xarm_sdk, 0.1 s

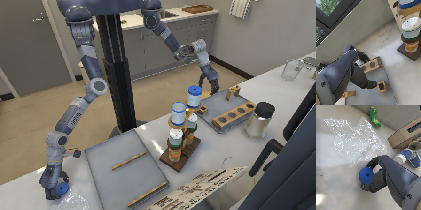R 537 -566 16, 0 0 -100, 71 -71 0, 52, tips 15 13 125, 23 79 125, 6 79 125, -10 41 62, -21 39 57. L 543 280 233, 0 0 -100, -99 -12 0, 72, tips 15 -3 124, 24 -90 125, 7 -90 125, -10 -40 66, -22 -40 59. Base. Camera 1078 -390 800, -65 41 -64, 55 84 -1
right.set_servo_cartesian([537.2, -566.4, 15.7, -179.7, 0.0, 45.0])
right.set_gripper_position(457)
right.move_thumb(15.2, 12.5, 124.6)
right.move_index(23.3, 79.0, 125.3)
right.move_middle(6.3, 79.2, 125.1)
right.move_ring(-9.7, 40.6, 62.3)
right.move_little(-20.9, 39.4, 56.5)
left.set_servo_cartesian([543.0, 279.9, 233.1, -179.9, -0.3, -83.0])
left.set_gripper_position(634)
left.move_thumb(14.6, -3.3, 124.5)
left.move_index(23.6, -90.0, 125.4)
left.move_middle(6.8, -89.9, 124.9)
left.move_ring(-9.9, -40.4, 65.6)
left.move_little(-21.6, -39.5, 59.1)
base.move(0.0, 0.0, 0.0)

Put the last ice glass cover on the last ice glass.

right.set_servo_cartesian([537.4, -566.5, 19.7, -179.8, -0.1, 45.0])
right.set_gripper_position(324)
right.move_thumb(16.1, 30.2, 121.7)
right.move_index(22.6, 70.0, 124.3)
right.move_middle(6.5, 68.3, 123.1)
right.move_ring(-9.7, 40.6, 59.6)
right.move_little(-20.2, 39.9, 54.9)
left.set_servo_cartesian([542.9, 280.0, 233.1, -179.9, -0.3, -83.0])
left.set_gripper_position(633)
left.move_thumb(14.6, -2.9, 124.5)
left.move_index(23.5, -90.0, 125.4)
left.move_middle(6.8, -90.0, 124.9)
left.move_ring(-9.9, -40.4, 65.8)
left.move_little(-21.5, -39.3, 58.8)
